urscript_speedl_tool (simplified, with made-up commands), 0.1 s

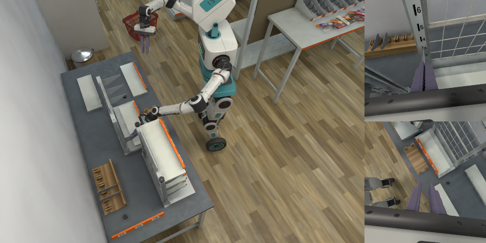R -259 1212 1343, -7 94 -34, -97 1 23, 20. L -350 1539 879, -69 64 -32, -42 0 91, 2. Base. Camera 1709, -1 84 54, 100 1 0

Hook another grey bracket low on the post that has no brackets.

right: speedl(in_tool([0.000, 0.000, 0.000, 0.00, 0.00, 0.00]), a=5)
right: rq_move(216)
left: speedl(in_tool([-0.004, -0.001, 0.014, 0.00, 0.00, 0.00]), a=5)
left: rq_move(255)
set_base([0.000, 0.000, 0.00])
